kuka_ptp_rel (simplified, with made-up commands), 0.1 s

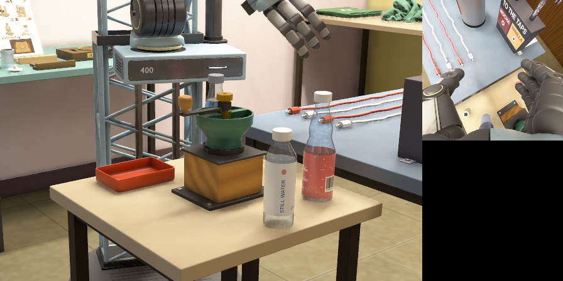R joints -6 8 0 127 58 45 -27, 574 228 1120, 17 62 -76, 98 -18 7, 118, tips 0 -74 176, 30 67 178, 0 67 178, -30 67 178. Torso joints 494. Camera 2004 -420 1318, -92 28 -27, 28 96 1

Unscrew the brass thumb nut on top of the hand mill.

PTP_REL {A1 -0.03, A2 0.50, A3 -0.84, A4 -1.35, A5 -3.02, A6 0.72, A7 4.50}
GRIP(100.9)
SET_thumb({thumb_x 0.0, thumb_y 2.4, thumb_z 0.0})
SET_index({index_x 0.0, index_y -4.1, index_z -0.1})
SET_middle({middle_x 0.0, middle_y -4.0, middle_z -0.1})
SET_ring({ring_x 0.0, ring_y -4.0, ring_z -0.1})
